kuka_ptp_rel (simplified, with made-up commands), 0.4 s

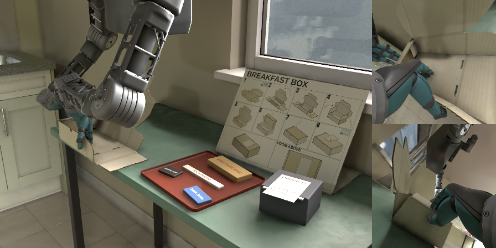R joints -28 46 -10 80 133 -99 -133, 157 -293 869, -13 82 -56, -10 55 83, 22, tips 15 30 125, 21 66 126, 4 69 127, -12 63 121. L joints 29 13 -89 102 43 -69 -37, 181 -103 830, 13 18 -97, 52 82 22, 96, tips 16 8 122, 21 -104 125, 4 -105 125, -13 -107 122. Torso joints 483. Base. Camera 507 1123 1330, -48 -81 -33, -86 51 0

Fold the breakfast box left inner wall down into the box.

R: PTP_REL {A1 -0.12, A2 0.07, A3 0.07, A4 0.04, A5 0.04, A6 -0.02, A7 -0.03}
R: GRIP(5.3)
R: SET_index({index_x 0.4, index_y -2.6, index_z -1.3})
R: SET_middle({middle_x 0.2, middle_y -3.6, middle_z -3.4})
L: PTP_REL {A1 -0.04, A2 -0.08, A3 -0.02, A4 -0.02, A5 -0.04, A6 -0.01, A7 0.05}
L: GRIP(95.5)
L: SET_middle({middle_x 0.0, middle_y -0.9, middle_z -0.1})
